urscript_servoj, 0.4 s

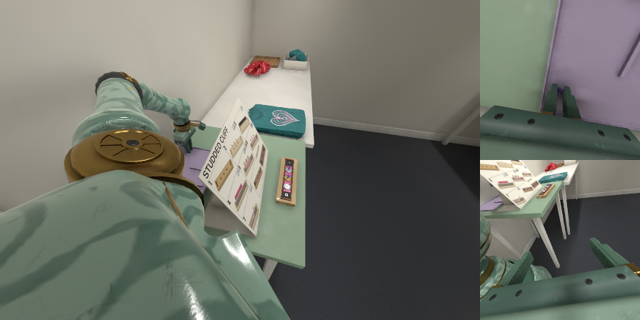R joints -39 42 11 129 -93 52 -94, 276 -215 70, 42 81 -42, 89 -45 3, 110. L joints 77 94 -118 59 137 -61 106, 212 739 19, 0 -1 -100, -71 -71 0, 12. Torso joints 330. Base. Head 60 45. Camera 109 71 569, 35 62 -70, 87 -50 0
servoj([-0.6866, 0.7258, 0.1867, 2.2434, -1.6227, 0.9126, -1.6474]) # right
rq_move(0) # right
servoj([1.3496, 1.6391, -2.0512, 1.0381, 2.3887, -1.0570, 1.8424]) # left
rq_move(228) # left
set_torso([0.330])
set_base([0.000, 0.000, 0.0000])
set_head([1.0485, 0.7790])

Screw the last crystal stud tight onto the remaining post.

servoj([-0.6846, 0.7263, 0.1851, 2.2430, -1.6242, 0.9122, -1.6449]) # right
servoj([1.3960, 1.6770, -1.8892, 1.0596, 2.2708, -1.2097, 1.9699]) # left
rq_move(255) # left
set_base([0.000, 0.000, 0.0003])
